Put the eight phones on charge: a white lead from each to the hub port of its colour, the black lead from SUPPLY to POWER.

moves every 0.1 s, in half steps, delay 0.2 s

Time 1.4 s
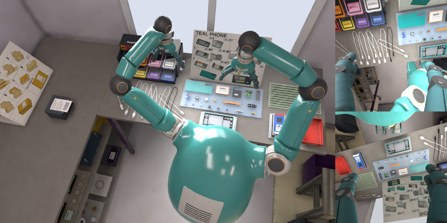C562 R556738401499600501408499540126t500425646i512574647m488574647e615716375 L480755445500600501592500460126t500575645i512426647m488426647e433726395

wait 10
R500496500 L500496500
R499484497e498484496 L499484497e492496509
R498470496e498468492 L499470497e487486513
R498458496503500499500e496456491 L498458499503500499500e490470508
R499450497e493454491 L499448497e496460502
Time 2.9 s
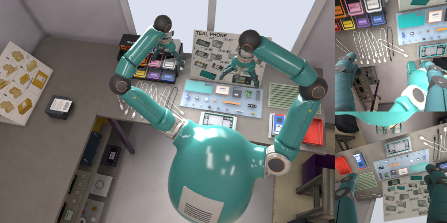C562 R556735401500600501408499540126t500425646i512574647m488574647e615715375 L480752445500600501592500460126t500575645i512426647m488426647e432726396

R499446497e492452490 L499444497e501454498
R499450497e491452488 L499450497e501452494
R499454497501500498500e494454487 L499454497501500498500e499452490
R499456497e494456490 L499456497e498450487
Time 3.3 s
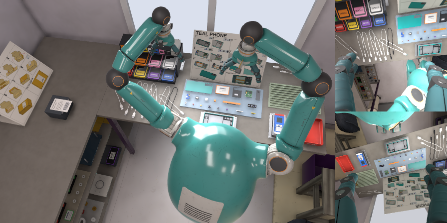C562 R555723400500600502408499540126t500425646i512574647m488574647e613705372 L479740444500600502592500460126t500575645i512426647m488426647e431717396

R499458497e496458491 L497458498e499446486
R499456497e496456488 L498456499e501442482
R498458499502500501500e495456485 L499456497e505440480
R498460499e493460484 L499458497e507440476
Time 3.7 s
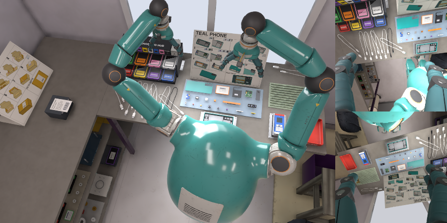C562 R555713399501600502408500540126t500425646i512574647m488574647e612695369 L479730443501600503592500460126t500575645i512426647m488426647e431706394

R500462500500500500500e491462483 L500464500e509442477
R502464504e489462479 L500466504e513440478
R503472507497500501500e488464474 L501474505e519440476
R506488510e490476478 L502490508497500501500e522450483
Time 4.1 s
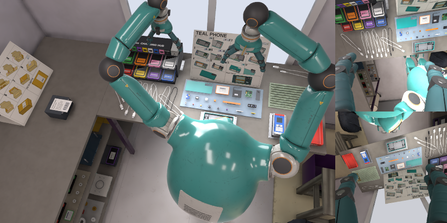C562 R555704399500600503408499540126t500425646i512574647m488574647e610685366 L479721443501600503592500460126t500575645i512426647m488426647e433692389

R506504513497500501500e497494493 L503504511e517476499
R503506511497500501500 L504508509499500502500e509496505
hold
R498490496
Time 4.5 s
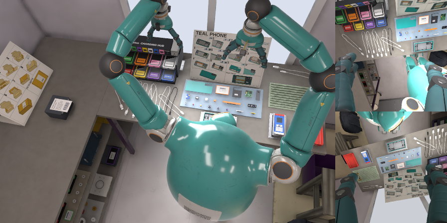C562 R556702401500600500408499540126t500425646i512574647m488574647e608680361 L480719445500600501592500460126t500575645i512426647m488426647e438682385

hold
hold
L493500500500496500500
L481508505500492500500
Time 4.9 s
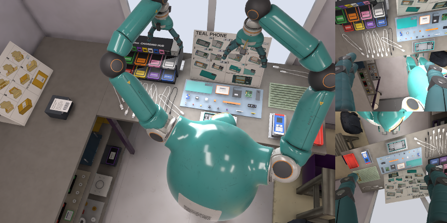C562 R556702401500600500408500540126t500425646i512574647m488574647e608681363 L480719445500600501592500460126t500575645i512426647m488426647e438683387

L464518506501484498500
L445528507501476498500
L432542508500470500500
L426560511500466500500
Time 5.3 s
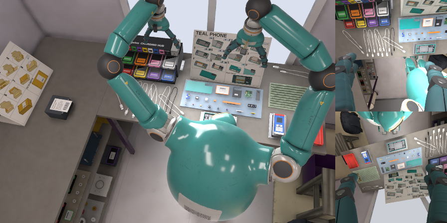C562 R556702402500600500408500540126t500425646i512574647m488574647e608681362 L474722446500600501595500469126t500575645i512426647m488426647e435684386

R500500500 L427578512497462501500
L435596512496462500500
L450610510494464499500e441578516
L471622506493468500500e448588525
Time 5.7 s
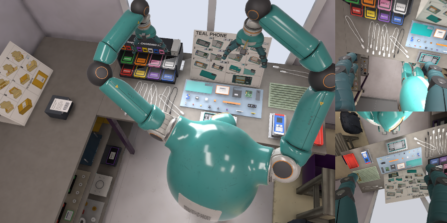C562 R556702401500600500408500540126t500425646i512574647m488574647e608681362 L458737449501600500600499495126t500575645i512426647m488426647e422694386

L495630504492472502500e459592534
L522630502493478503500e473594542
L545628499495486501500e486592550
L568618496497492501500e503588558
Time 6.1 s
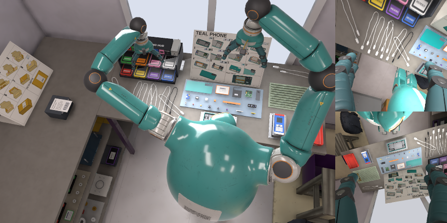C562 R556702401500600500408500540126t500425646i512574647m488574647e608680362 L453765450501600494598500519126t500575645i512426647m488426647e411713392

L582598491e517576554
L589590483502500501500e524572557
L590570482504502500500e529558550
L584554480504504500500e533544546
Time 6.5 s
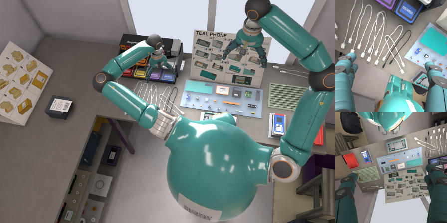C562 R556702401500600500408500540126t500425646i512574647m488574647e608680362 L469790449501600492597501524126t500575645i512426647m488426647e411733404

L572540480505506499500e533534538
L558534481503506499500e527528533
L542520488503504499500e520516521
L523508493
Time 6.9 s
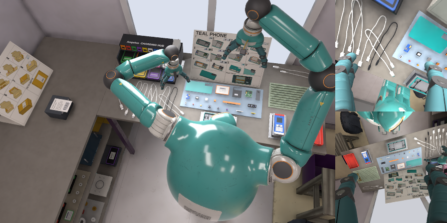C562 R556702401500600500408500540126t500425646i512574647m488574647e608680362 L486801445500600495598501521126t500575645i512426647m488426647e418744414

L508500495
hold
hold
hold
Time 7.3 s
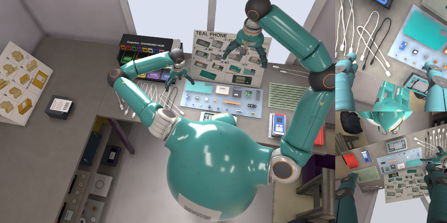C562 R556702401500600500408500540126t500425646i512574647m488574647e608680362 L490803443500600496598501520126t500575645i512426647m488426647e421746417

R512512488e522498487 L500500500501500498500t500496500i500504500m500504500
R524526475e542494472 Lt500488500i500512500m500512500
R541544462e568508468 L502500501t500488500i500512500m500512500
R553558450e586522465 Lt500490500i500511500m500511500
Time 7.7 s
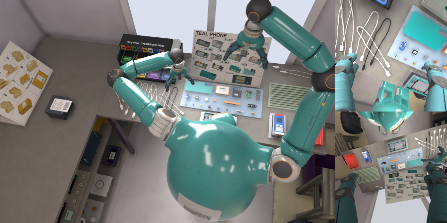C562 R557704400500600500408500540126t500425646i512574647m488574647e610680361 L490803444501600497598500520126t500573646i512428647m488428647e421746417

R563570442e593528458 Lt500493500i500511500m500511500
R566574440e593532450 Lt500494500i500511500m500511500
R565572438e583534447 Lt500494500i500511500m500511500
R563572437e578536439 Lt500494499i500511499m500511499
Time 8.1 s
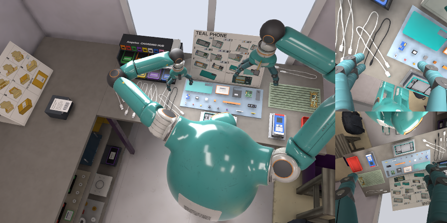C562 R569718389500600501408499540126t500425646i512574647m488574647e627684353 L490803444501600497598500520099t500560646i512443647m488443647e421746417

R563572437 Lt500493500i500511495m500511495
R566576440497500501500 Lt500492499i500512490m500512490
R565572438 Lt500492500i500513485m500513485
R565572438 Lt500491496i500511488m500511488
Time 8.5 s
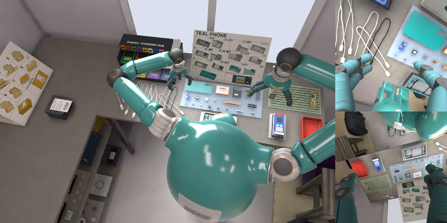C562 R584734375500600501408499540126t500425646i512574647m488574647e644692339 L490803444501600497598500520078t500552646i512458644m488458644e421746417

R565572438 Lt500491493i500511493m500511493
R565572438497500501500 Lt500491490i500510498m500510498
R565572441486500508500 Lt500488487i500512499m500512499
R567574442476500513500 Lt500489490i500511499m500511499
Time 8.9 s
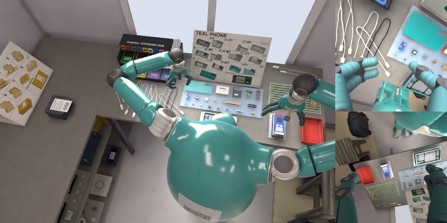C562 R598750362499600501408499540126t500425646i512574647m488574647e657703321 L490803444501600497598500520052t500541641i512472631m488472631e421746417

R567574442478500517500 L500500500t500491494i500505500m500505500
R562570444485500517500 Lt500494498i500504500m500504500
R542548460494500510500 Lt500495500
R522524478500500504500 Lt500491500
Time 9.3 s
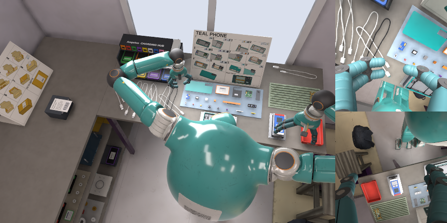C562 R612767348488598487409494541126t500425646i512574647m488574647e661714297 L490803444501600497598500520029t500528629i512482630m488482630e421746417

R513514489502500501500 Lt500493500
R513514489502500501500e482488471 Lt500494500
R514514488e476476470 Lt500500499
R514516485502500501500e468466467 Lt500498499i500503499m500503499
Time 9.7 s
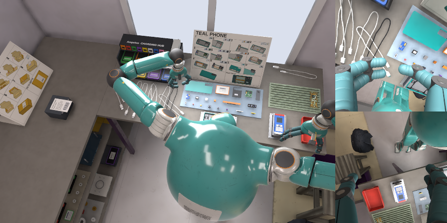C562 R617773343484598486409491541126t500425646i512574647m488574647e658717284 L490803444501600497598500520019t500520630i512484630m488484630e421746417

R515518483502500501500e462458466 Lt500498500i500500501m500500501
R514516485e463458473 Lt500497499i500502499m500502499
R512514488502500501500e466460479 Lt500498500i500499500m500499500
R513516489e463456485 Li500499500m500499500
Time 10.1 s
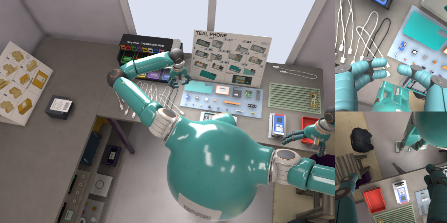C562 R620776340484598487409490541126t500425646i512574647m488574647e652711278 L490803444501600497598500520016t500518629i512485631m488485631e421746417

R522524478503502502500e436432483 Lt500500501
R534538467504502505500e420418490
R540544461505500503500e437442493
R547554456507500500500e463474487
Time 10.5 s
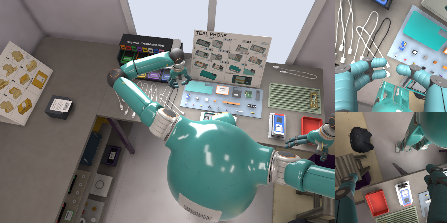C562 R625781336482598489410488541126t500425646i512574647m488574647e642699274 L490803444501600497598500520015t500517629i512485630m488485630e421746417

R558564446511500497500e474488485
R562570439511500490500
R563574437510500480500
R562574439509500477500
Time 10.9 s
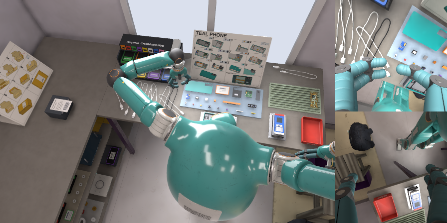C562 R636794326482598495410486540126t500425646i512574647m488574647e632691272 L490803444501600497598500520016t500517629i512484630m488484630e421746417

R562572439506500478500
R562572439503500483500
R564572440
R558566446499500497500
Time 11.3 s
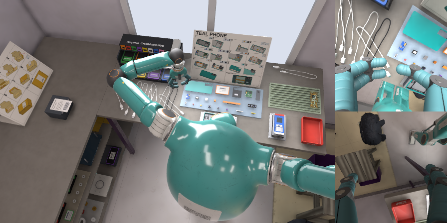C562 R650810312497600501408497540126t500425646i512574647m488574647e632690273 L490803444501600497598500520016t500517629i512484630m488484630e421746417

R549558453
R539544463
R529530475
R517516487
